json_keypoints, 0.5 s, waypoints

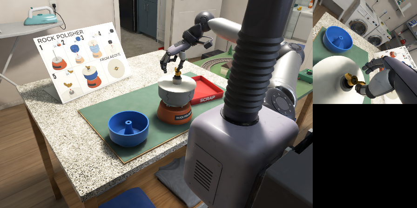R 473 -224 1092, 0 0 -100, 53 85 0, 36, tips 9 25 104, 18 73 105, 4 73 105, -9 33 55. Base. Camera -136 346 1471, 66 -53 -54, -61 -79 3
{"arm": {"points": [472.5, -223.5, 1211.8, 458.0, -247.4, 1091.8, 487.8, -200.0, 1091.8], "thumb": [8.6, 24.6, 103.8], "index": [18.0, 73.1, 105.5], "middle": [3.5, 73.3, 105.5], "ring": [-8.6, 33.5, 55.1]}, "base": [0.0, 0.0, 0.000]}

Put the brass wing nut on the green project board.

{"arm": {"points": [469.0, -225.6, 1213.3, 455.9, -253.6, 1093.2, 483.0, -197.5, 1093.4], "thumb": [12.6, 13.6, 104.8], "index": [20.0, 69.1, 105.5], "middle": [5.5, 68.3, 105.5], "ring": [-8.6, 33.5, 55.0]}, "base": [-0.2, 0.1, 0.000]}
